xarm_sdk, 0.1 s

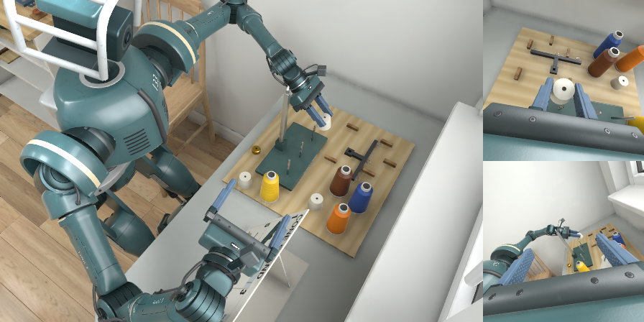R 477 -153 1135, 5 100 -7, 94 -7 -34, 110. L 502 324 900, 74 -14 -66, -19 -98 -1, 36. Base. Camera 600 -490 1770, -24 53 -81, 91 41 -1
right.set_servo_cartesian([477.2, -152.7, 1134.7, -101.5, -69.8, 8.1])
right.set_gripper_position(850)
left.set_servo_cartesian([502.4, 323.7, 900.0, -179.5, -48.9, -11.1])
left.set_gripper_position(278)
base.move(0.0, 0.0, 0.0)

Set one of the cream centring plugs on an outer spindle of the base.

right.set_servo_cartesian([477.2, -152.7, 1134.4, -101.6, -69.8, 8.2])
left.set_servo_cartesian([482.2, 319.2, 902.1, -179.8, -48.8, -11.0])
left.set_gripper_position(259)
